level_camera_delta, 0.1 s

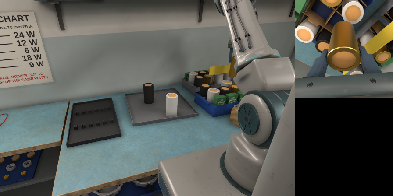R 473 260 930, 10 98 18, -89 0 46, 55. Base. Camera 486, -1 45 89, 100 3 0

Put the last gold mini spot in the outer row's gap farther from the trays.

R521511502500500500490 B500500500
